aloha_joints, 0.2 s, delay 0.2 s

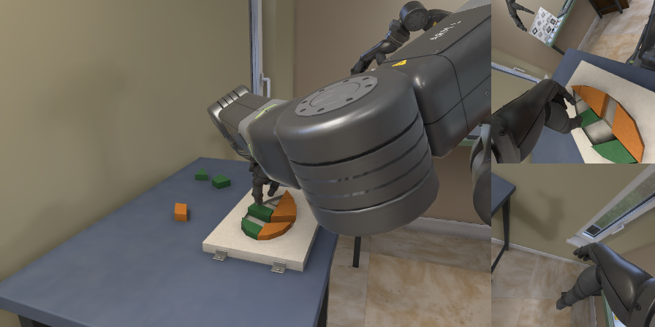R joints 121 110 -109 134 -112 74 -143, 313 -429 1069, 0 0 -100, 98 -17 0, 96, tips 15 -12 123, 21 106 124, 4 106 125, -13 107 122, -28 104 102. L joints 44 61 -59 111 97 -56 -68, 379 186 911, 21 -8 -97, 14 99 -5, 14, tips 15 -26 124, 15 -67 125, 6 -43 74, -10 -40 66, -21 -39 59. Torso joints 362. Camera 84 748 1201, 49 -81 -33, -86 -51 -3
[0.767, 1.065, -1.036, 1.932, 1.685, -0.973, -1.189, 0.14, 0.015, -0.026, 0.124, 0.015, -0.067, 0.125, 0.006, -0.043, 0.074, -0.010, -0.040, 0.066, -0.021, -0.039, 0.059, 2.114, 1.913, -1.906, 2.344, -1.955, 1.290, -2.499, 1.00, 0.015, -0.012, 0.123, 0.021, 0.106, 0.124, 0.004, 0.106, 0.125, -0.013, 0.107, 0.122, -0.028, 0.104, 0.102, 0.362]

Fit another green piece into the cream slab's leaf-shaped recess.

[0.830, 0.960, -1.087, 1.938, 1.522, -1.013, -0.711, 0.13, 0.015, -0.028, 0.124, 0.015, -0.067, 0.126, 0.006, -0.043, 0.075, -0.010, -0.040, 0.067, -0.021, -0.039, 0.060, 2.114, 1.913, -1.906, 2.344, -1.955, 1.290, -2.500, 1.00, 0.015, -0.012, 0.123, 0.021, 0.106, 0.124, 0.004, 0.106, 0.125, -0.013, 0.107, 0.122, -0.028, 0.104, 0.102, 0.362]
